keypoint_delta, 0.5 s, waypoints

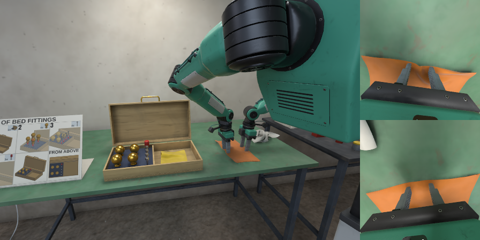R 369 479 960, -10 100 -1, 18 1 -98, 45. L 258 480 942, 10 99 2, -18 0 98, 44. Base. Camera 494, -1 30 95, 100 2 0

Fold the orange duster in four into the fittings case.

R501503499505500474495500530 L500502500504500476496500524 B500500500
